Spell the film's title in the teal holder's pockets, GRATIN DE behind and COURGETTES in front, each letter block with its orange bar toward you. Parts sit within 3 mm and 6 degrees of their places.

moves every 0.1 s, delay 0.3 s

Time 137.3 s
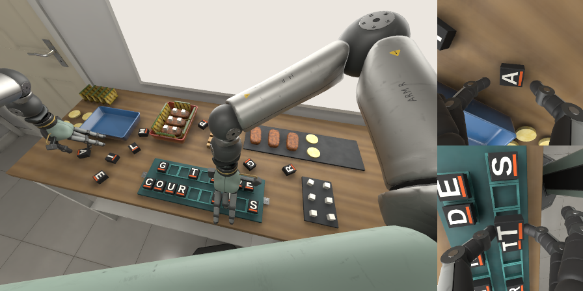C554 R509644302508598482476484404035t500472645i523578645m500525646r477589640e566537328 L356647355504600501404504473058t500539645i523398629m500463647r477401632e376549288

R502500499
hold
hold
hold
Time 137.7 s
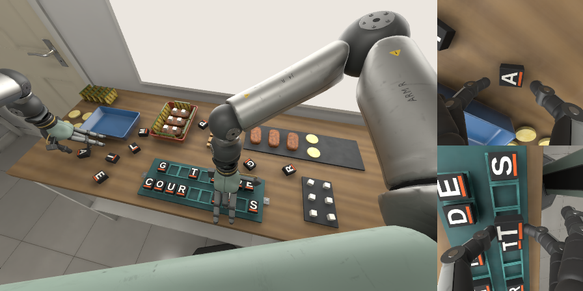C554 R509644302508598482476484404035t500472645i523578645m500525646r477589640e566537328 L356647355504600501404504473058t500539645i523398629m500463647r477401632e376549287

R501506498500500499500 L501504499t500497500m500504500r500497497
R500512497500500498500 L501509499t500493500m500507500
R500512498 L501511500t500490500m500510500
R500508499 L501510500t500499500m500502500
R500504500 L501508498t500492499i500502502m500512497r500498498
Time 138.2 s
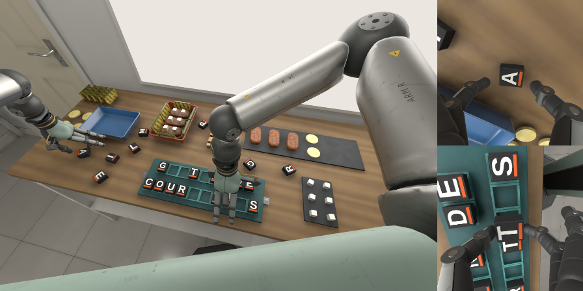C554 R509646301509598482476484404035t500472645i523578645m500525646r477589640e564539329 L356648355504600501404504473055t500538645i523398629m500465647r477401632e377550288

R500502501501500501500 L502504498t500499500i500499500m500502500r500496496
R502504499505500504500e506500500 Lt500496500m500504500r500496496
R504506497508500508500e513500499 L501500499t500497500m500503500
R503504497507500506500m500486496e511503500 Lt500487497i500503502m500519494r500498498
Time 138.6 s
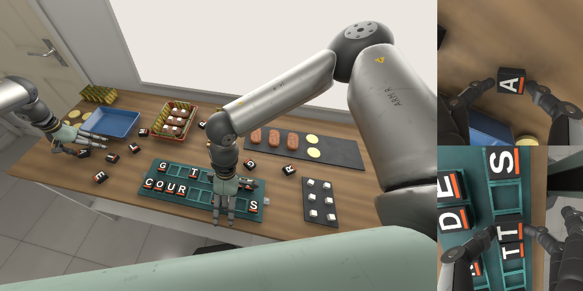C554 R509649301510598482476484404035t500472645i523578645m500525646r477589640e564540329 L356652355504600501404504473039t500531644i523398630m500474646r477402633e378553289

Rt500508498e503503500 Lt500479493i500505505m500531487r500501501
R501500499 Li500507506r500504503
Lt500481494i500507505m500526490r500505504
Lt500484495i500506505m500524491r500505504
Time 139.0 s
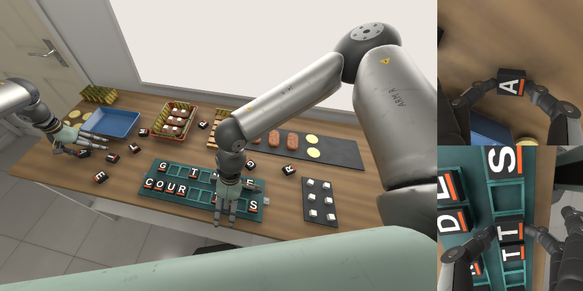C554 R509651301502600490477491403035t500472645i523578645m500525646r477589640e567541329 L355653356504600501404504473035t500529645i523400632m500476646r477403634e378553289

Lt500485496i500505504m500522493r500506504
L503498498t500486496i500506504m500521493r500504502
L504498498t500487497i500503502m500520494r500503502
Lm500519494r500504502
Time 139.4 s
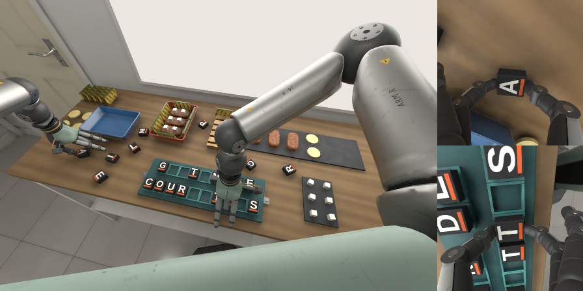C554 R510651301503600491477491403035t500472645i523578645m500525646r477589640e567541329 L356653356504600501404504473034t500528644i523408638m500476646r477408638e378553289

Lt500488497r500505503
Lm500518494r500504502
Lt500489497m500517495r500504502
Rt500505499m500491498 L501494498m500516495
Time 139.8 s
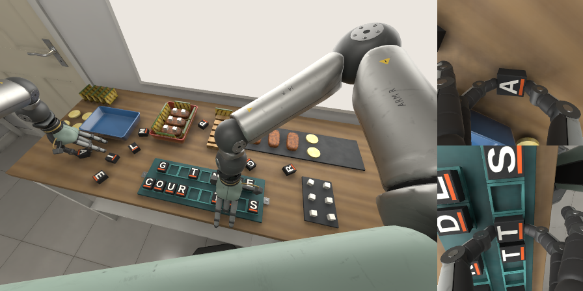C554 R510651301503600491477491403035t500472645i523578645m500525646r477589640e567541329 L356653356504600501404504473034t500528644i523414642m500476646r477413641e377552289

R501501499t500501500m500498500 L501484498r500503501
Rt500499500m500501500 L503472498500499500500r500503501
L508462497500497500500t500490498r500503501
Rt500499500m500501500 L519463495500495499500r500503501
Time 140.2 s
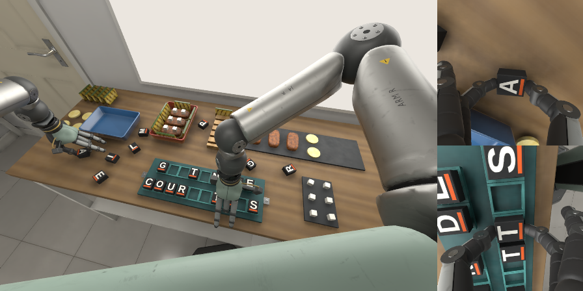C554 R510651301503600490477491403036t500472645i523578645m500526647r477589640e567541329 L356650355504600501404504473035t500528644i523414642m500476646r477418643e377551288

R501499499t500498500 L533474492500491499500
R501497499t500495500m500504500 L547487489500487499500m500515496
R501494499t500491500i500511494m500508500r500506496 L557494486501485498500e489497484
R502489500t500491500i500516491m500509500r500507495 L561497485501483497500m500514496
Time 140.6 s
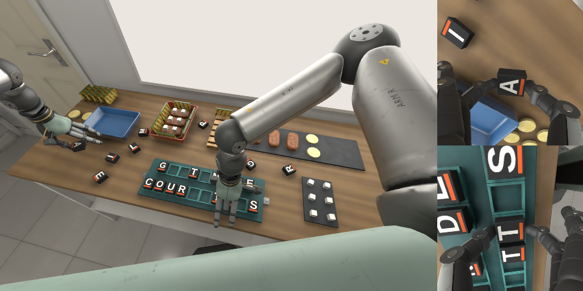C554 R509651301503600491477491403039t500471645i523578645m500528647r477589640e567541329 L364637354505600502406505465035t500528645i523414642m500476646r477422645e372543282

R504481501500501500500t500494500i500516490 L563499485500482497500t500491498
R511477504499504500500i500514490r500506495 L563499485500482497500m500513496
R525482512498510499500i500510492r500505496e531485492 L563499485500483497500
R538489519498516498500i500507494 L563498486500483497500t500492498
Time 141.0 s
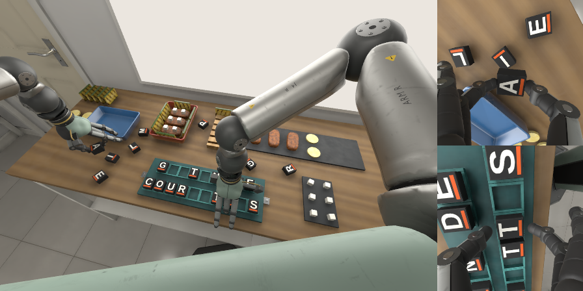C554 R510646301502600491477491403055t500463645i523591638m500536647r477595636e569537328 L389635348507600504418508444035t500528645i523414642m500476646r477422645e368543276

R550495525498521497500i500504497r500504497 L563499486500482496500m500512497
R557499529497524496500i500503498r500504496 L563499485500482496500e509503514
R559500531497525495500r500504497 L563499485500482496500e514502519
R558500530497524495500r500504496 L562499486499483496500e517503523
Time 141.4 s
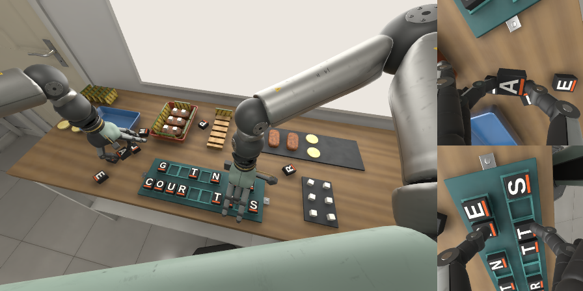C554 R525641309503599487456490411057t500462645i523601630m500537647r477599633e587534323 L416636342510599507436512424035t500528645i523414642m500476646r477422645e369546278

R558500530497525494500 L562500485499483496500
R557503530498524494500r500502498 L560503485499483496500
R553509528498522494500e519505487 L556509486499484496500
R546513523498520494500e511506493 L548514488499486497500
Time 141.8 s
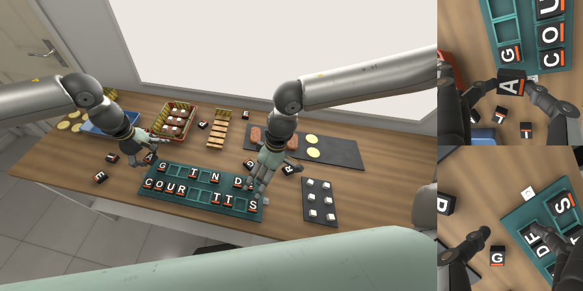C554 R550641322504598481425490435057t500462645i523603629m500537647r477602630e607535312 L443636336513599509458514410035t500528645i523414642m500476646r477422645e376547288

R532513516499514496500e504506498 L533514492499490498500
R517510509500507497500e500504501 L518510495500494498500
R507504503501503498500
L500500498
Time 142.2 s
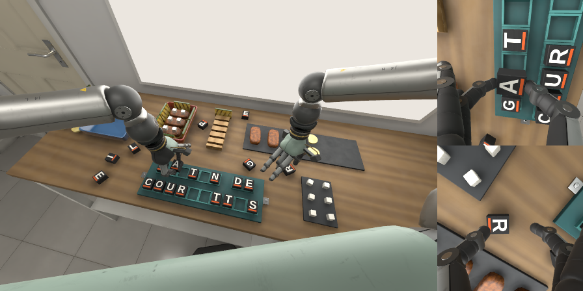C554 R569647332504597476409494459057t500462645i523603629m500537647r477603629e613537307 L463641331514598510477514404035t500528645i523414642m500476646r477422645e386553298

hold
hold
hold
L499500499
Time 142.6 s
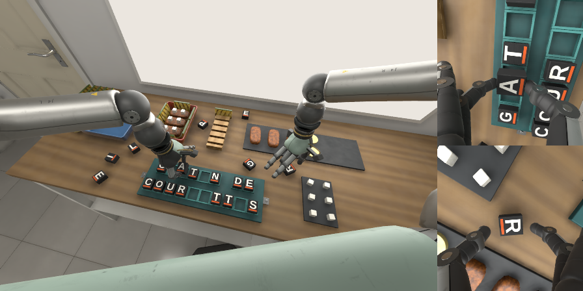C554 R572647333505597477408495461057t500462645i523603629m500537647r477603629e614537308 L465642330515598511479514403035t500528645i523414642m500476646r477422645e388553298

R498499499 L498500499
R497499499 L497500500
hold
L499500499
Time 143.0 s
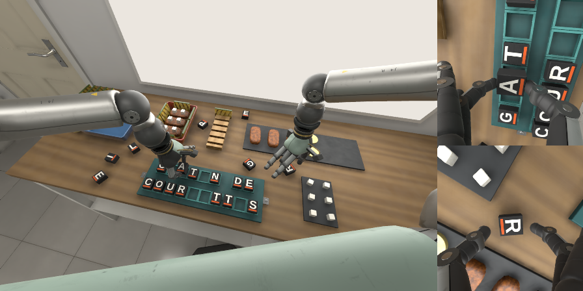C554 R571648333505597477408495461057t500462645i523603629m500537647r477603629e614537308 L465643330515598511479514403035t500528645i523414642m500476646r477422645e387554298

hold
hold
R500504498t500503500m500497500 L499506499
R499510498499500500500t500507500m500493500 L499513499
R499512499t500510500m500490500 L499513498501501500500
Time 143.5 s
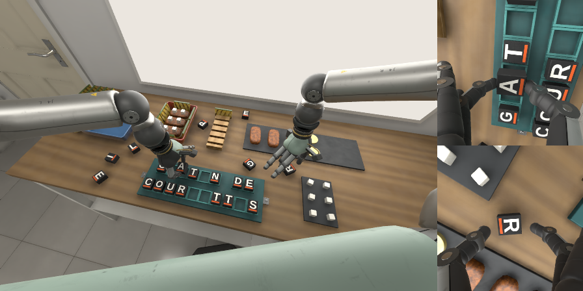C554 R571648333505597477408495461057t500462645i523603629m500537647r477603629e613537308 L464643331515598511479514403035t500528645i523414642m500476646r477422645e387554298

R500510500t500501500m500498500 L499508499
R500508499t500508498i500498501m500488497r500497502 L498503498
R500505498t500501500i500499500m500498500r500500501 L497501497500499501500
R500502498t500504500i500500499m500496500 L500504498497500506500
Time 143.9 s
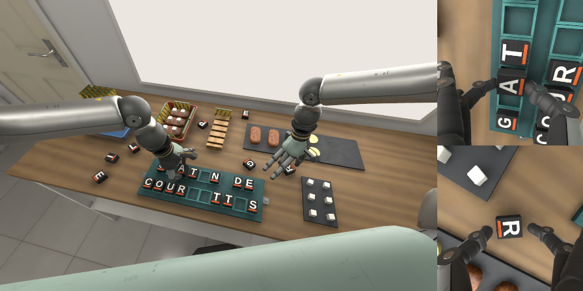C554 R571652333505597475408495461044t500468645i523603629m500530647r477603629e612540309 L464647331515598511478515403035t500528645i523414642m500476646r477422645e387557298

R500501499t500503500i500501499m500495499 L503507500495500510500e531494522
Rt500513497i500499502m500480494r500497503 L503505500496500508500e523494516
Rt500521493i500496503m500468487r500494505 Le511498507
Rt500520493i500494505m500471488r500494505
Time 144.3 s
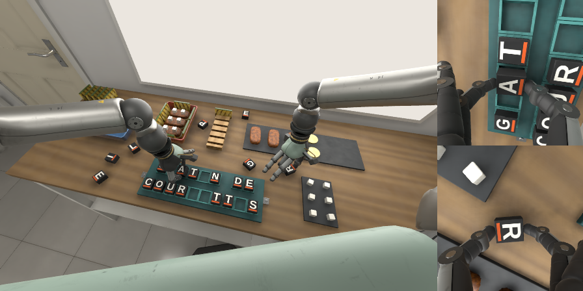C554 R571654333505597476408495461038t500470645i523601629m500526646r477602629e612541310 L464649331510599509478511403035t500528645i523414642m500475647r477422645e394556302

Rt500519494i500494505m500473489r500494505
Rt500517495i500494505m500476491r500494505 L499500499
Rt500515496i500493505m500478493r500493505 Lt500494499m500511497
R499493499t500514497i500493505m500480494r500493505 Lt500497499i500499499m500506498
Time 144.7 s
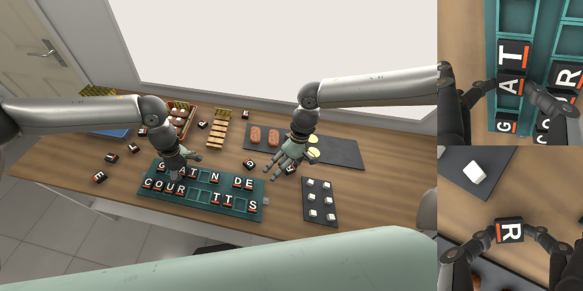C554 R571654333505597476408495461034t500472644i523598633m500524646r477597634e612541310 L464650331505600507478507403035t500528645i523414642m500475647r477422645e396555304

R497481499500498500500t500513497i500493504m500481494r500494504 L499501499t500499500i500499500m500500501
R491469499501492502500t500512497i500493504m500481494r500494504 Lt500501500m500499500
R481460498501483504500t500511497i500493504m500483495 Li500499499
R471464497501472507500t500510497i500493504m500484495e489477504 Lt500501500m500500499
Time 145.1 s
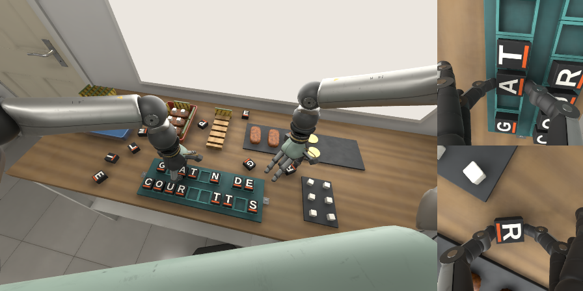C554 R571652333505597476408495461034t500472644i523590639m500524646r477590639e612539309 L464650331505600507478507403036t500528645i523415642m500475647r477422645e396555304

R461477498502462509500i500493503m500485496r500499500 L499499499t500502500m500499500r500498499
R456490498503457509500t500509498i500495502 L499497499t500506500m500495500r500497499
R455497498503455509500m500486496 L500495499t500509500i500491494m500490500r500488494
R455498497503455509500r500497501e471493516 L500490499i500487491r500486492
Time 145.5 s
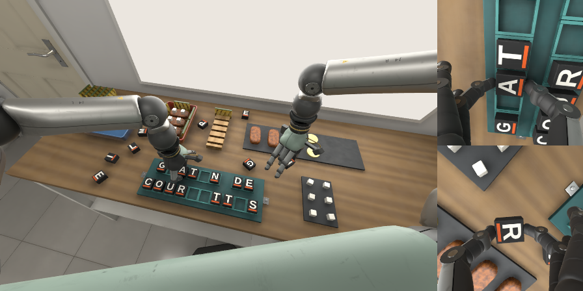C554 R561638333504598479426489434035t500472645i523582643m500524646r477585642e609531310 L464651331505600507478507403039t500529645i523414642m500473647r477422645e396556304

R455499497503455508500r500496502e468492516 L499485499r500486492
R454499497504455508500t500509498m500487496r500496502e466493515 L495482500500503500500i500492493r500487491e498481499
R454499497504455507500r500496502e466494514 L489481501500507501500i500495495m500499500r500490492e495476496
R455498497505454506500e464494513 L478485504500513501500e487482490
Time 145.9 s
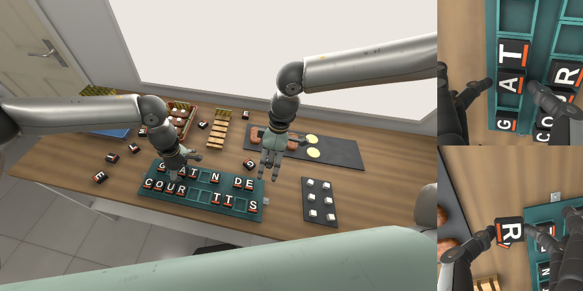C554 R542637332503599486486486402035t500472645i523578645m500525646r477583643e597528317 L464648331505600507478508403054t500537645i523405636m500464647r477411639e395553303

R455499498505454505500e462494511 L467492507500520501500r500496496e478489486
R455500498505455504500e461493509 L459497509500525501500i500493494r500498498
R455499498505454504500 L454498510500528502500
R456498498505455503500 L452499510500530502500i500496496r500495496
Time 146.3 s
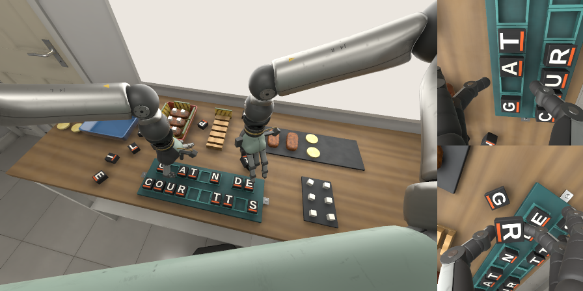C554 R522637332500600493553494415035t500472645i523578645m500525646r477579645e581525322 L457641332505600506464507407057t500538645i523402634m500463647r477402633e389545300

R456499498506455502500 L452500510500531501500
R456499498506454501500 L452499510500530501500
R455499497506454501500e455492497 L451499511501531501500e487493486
R456499497507454500500e455491494 L452499511501531501500r500498498
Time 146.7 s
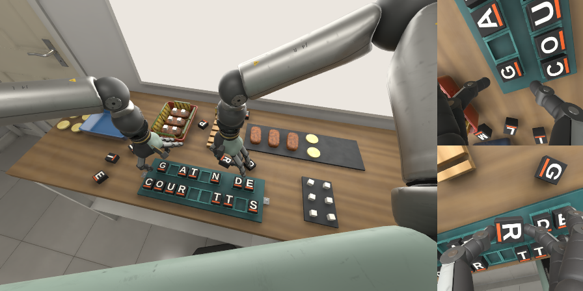C554 R503637332498600500595502468035t500472645i523578645m500525646r477579645e564522325 L438641337505600504428506431057t500538645i523398629m500463647r477402633e380543291

R457499498507454499500e455493492 L452499511500531501500
R457500498507454498500e454495489 L452500511500531502500e495501494
R457500498507454498500 L452503511500531501500r500498498e497503497
R458504498507456497500e460507490 L455507509500529501500r500497497e500502500
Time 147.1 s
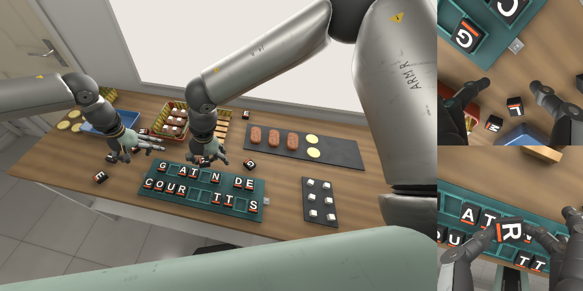C554 R483637332496600507593501536035t500472645i523578645m500525646r477579645e544519323 L417641342506600502405506469057t500538645i523398629m500463647r477399631e374540284

R460511498507459497500e468523497 L462508509501526501500
R468516498506466497500e473525498 L471509507500520501500
R480514499505477498500r500499500e481519498 L482507504500513500500
R490509499503487499500e489513499 L491504501500507500500
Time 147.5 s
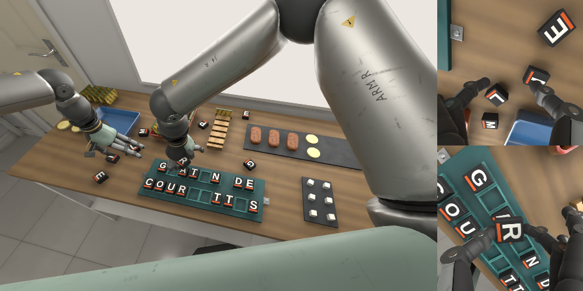C554 R464639332494599513550492586035t500472645i523578645m500525646r477579645e527522319 L396643347505600499401505513057t500538645i523398629m500463647r477399631e374541283

R497504498e495508500
hold
hold
hold
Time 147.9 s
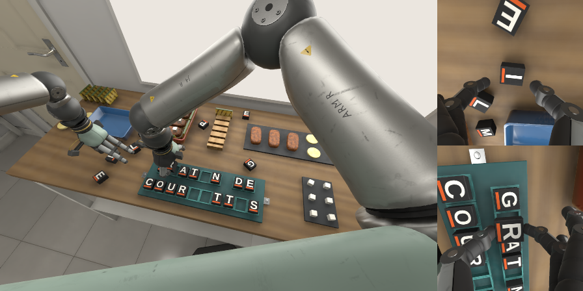C554 R456644332493598516521486597035t500472645i523578645m500525646r477577645e521527318 L389646349505600498405505530057t500538645i523398629m500463647r477399631e374542284

hold
hold
R503498499 L503499499
hold
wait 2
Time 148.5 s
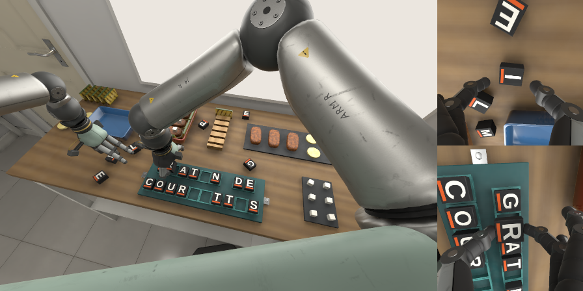C554 R456644332493598516521486597035t500472645i523578645m500525646r477577645e521527318 L389646349505600498405505530057t500538645i523398629m500463647r477399631e374542284

hold
R502507500501499499500 L501504499t500497500m500504500r500498498
R503514501e496517503 L500510499501500501500t500493500m500507500
R502513501501499499500e499520505 L500512499t500490500m500510500
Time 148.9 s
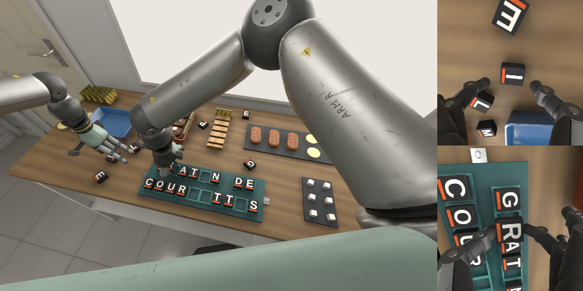C554 R456644332493598516522486597035t500472645i523578645m500525646r477577645e521527318 L389646349505600498405505530057t500538645i523398629m500463647r477399631e374542284

R501507501e501514504 L500511498t500498500m500504499
R500504498 L501508499t500489498i500503502m500517496r500499499
R499502497500500501500 L501505499t500498500i500499500m500502500r500497497
R501504498497500506500 L501502498t500496500m500502501r500497497
